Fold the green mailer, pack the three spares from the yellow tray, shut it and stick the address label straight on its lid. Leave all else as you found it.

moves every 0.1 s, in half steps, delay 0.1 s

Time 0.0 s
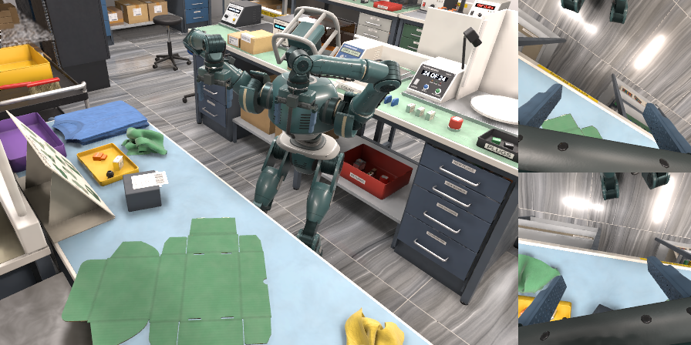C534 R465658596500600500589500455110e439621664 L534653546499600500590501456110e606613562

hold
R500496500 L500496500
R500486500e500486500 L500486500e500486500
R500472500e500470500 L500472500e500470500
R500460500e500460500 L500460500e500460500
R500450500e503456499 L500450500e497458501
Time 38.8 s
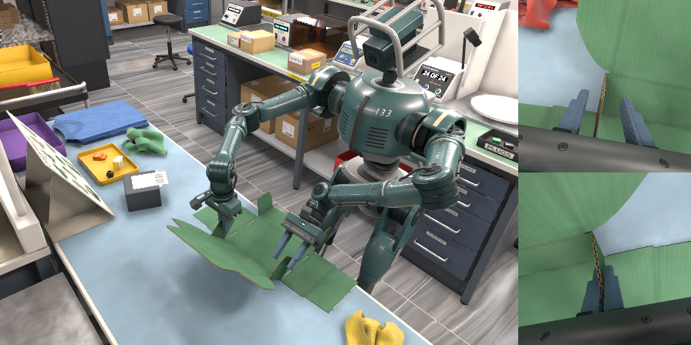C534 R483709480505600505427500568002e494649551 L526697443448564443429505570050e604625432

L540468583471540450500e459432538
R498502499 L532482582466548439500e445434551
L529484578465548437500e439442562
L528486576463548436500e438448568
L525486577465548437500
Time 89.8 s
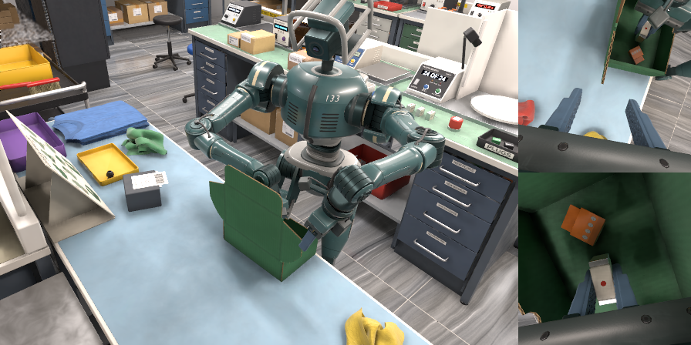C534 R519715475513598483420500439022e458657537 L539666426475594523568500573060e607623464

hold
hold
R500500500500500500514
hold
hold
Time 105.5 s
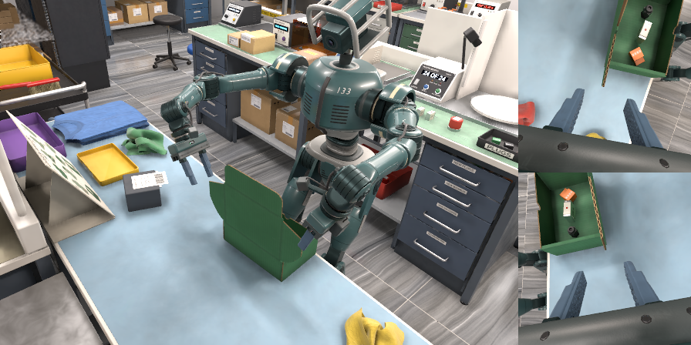C534 R467676495540584463432500427045e458640588 L536668427475594524568500573046e597625472

R526528467 L475526520500498500500
R528528468500498500500 L474524517
R524526471500498500460 L476524518500500500460
R514516482500500500460 L484516513500500500460
R504506495500500500460 L496506505500500500460
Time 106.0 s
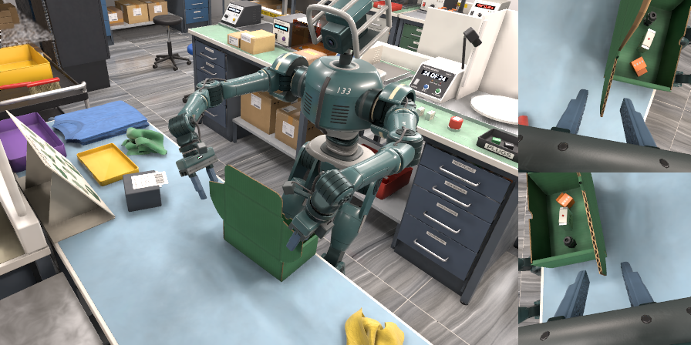C534 R473684486540584463433500426035e462642581 L530675432475594523568500573037e597628472

hold
hold
hold
hold
hold
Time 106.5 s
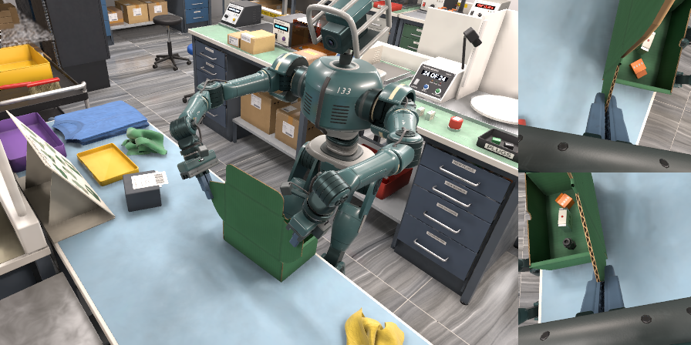C534 R473684486540584463433500426002e462643581 L530675432475594523568500573002e597628472

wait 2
L502498501
R502500501
R503500503500504500500 L501500503500496500500
R508500507500522500500 L505500509500478500500
R515500512500540500500 L509498514500460500500
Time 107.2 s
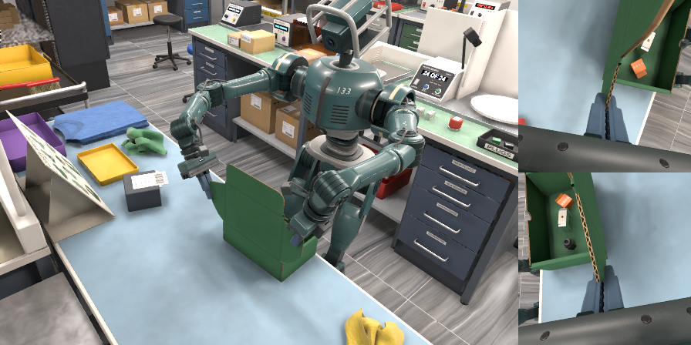C534 R474684487539584462430500428002e461643583 L530675433474594522566500575002e601627471

R520500514500548500500 L510500517500452500500
R521498513500550500500 L508500518500450500500
R522498511500552500500 L505500519500448500500
R523498507500552500500 L503500519503448499500
R524500505500550500500 L503500520503450499500
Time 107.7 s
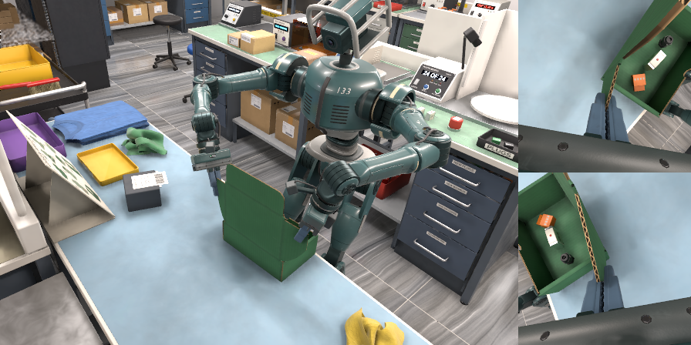C534 R479684490519584448406500466002e456639593 L532675437466594508526501597002e617625470

R525500503499550502500 L503500520500450500500e530476506
R525500501499550502500 L502500522499448502500e526474506
R528500500497550503500 L500502522499450502500e521480506
R527502498497552503500 L498502521499450504500e516486504
R526502495495550502500 L498502521499450504500
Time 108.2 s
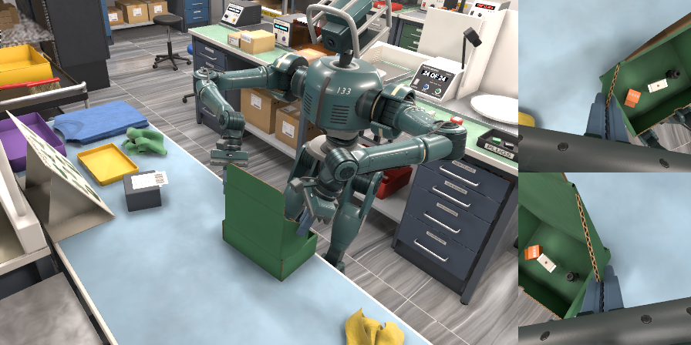C534 R486684491489582444401499517002e458635589 L533675443465593489475502597002e624620471

R525502493495550502500 L496502520499450504500
R525502491495550502500 L494504519498450506500
R525504491495550502500 L494504521498450506500
R523504490492548503500 L494504521497452507500
R523506492487544506500e542502443 L496506522495456513500
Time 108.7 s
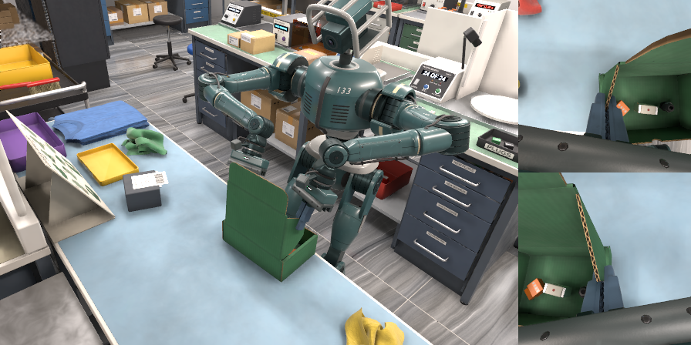C534 R492685490466579450417500556002e466636575 L532676448468591473438501578002e623616472

R522510494483538510500 L500510522489462517500
R516518502475522520500 L511518522480478524500e525500503
R513526510468506530500 L521528523469496529500
R509530514466496536500e515520484 L525534525464504531500e532518502
R508530512467496534500e522506477 L522534522467504530500e543552495
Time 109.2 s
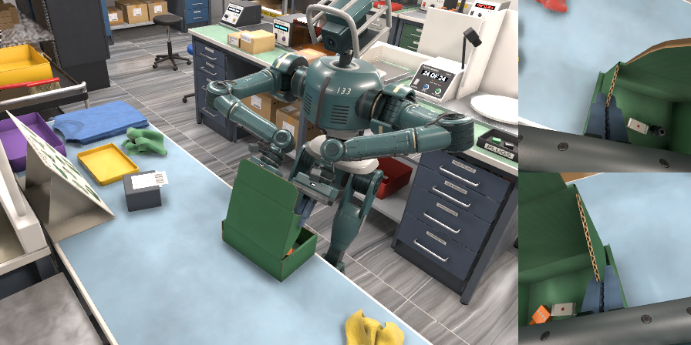C534 R497690490444560443430503571002e471640568 L534680453457575450423499564002e630617472

R504518506480498522500e519496480 L512522513479504520500e532548496
R503506499494500510500 L505510504e513524499
hold
L497500501
L499500502503500499528
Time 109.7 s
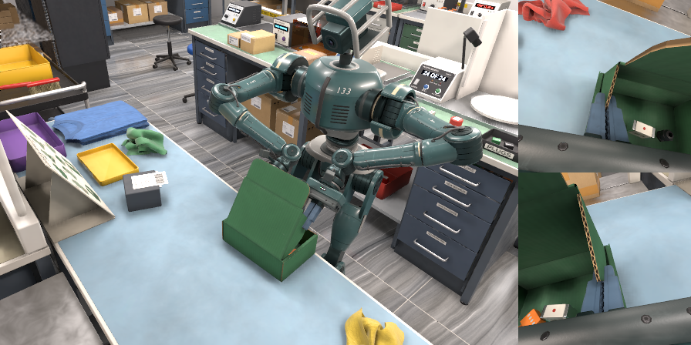C534 R498693492438545435429502570002e474639565 L537684456448562441424498565002e634624472

hold
L498500499
hold
hold
R498500499499500502500
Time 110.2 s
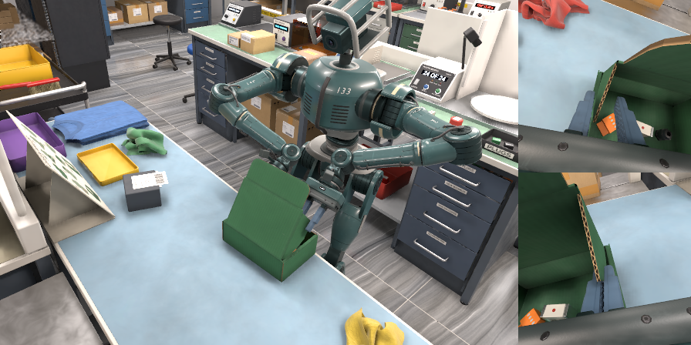C534 R498693492438545435428502570002e474639565 L537684456449563442424498565030e633623472

hold
hold
L506494502498502499540
L531466514499512493500
L558436523498526482500
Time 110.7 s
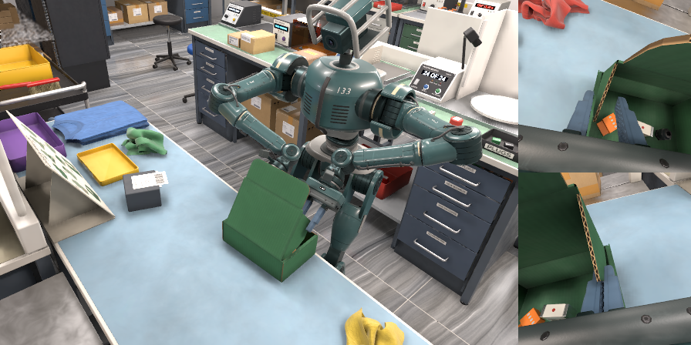C534 R498693491439545435428502569002e474639565 L539681457448564444427500568043e637622473

L560434507496538473500
L548450482496548466500
L536460465498552462500
R500500500 L526460461496554462500
L516458461497558460500
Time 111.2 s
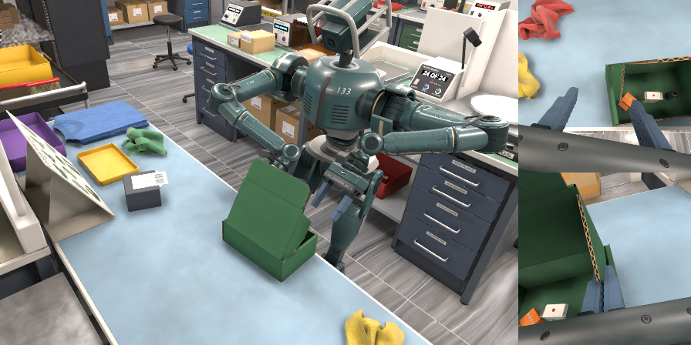C534 R498693492439545435428502569002e474639565 L551668454449577461459517589070e653618480

L500458461495560457500
L482456463496564455500
L464456466496564455500
L449454467496564455500
L441454470495564457500
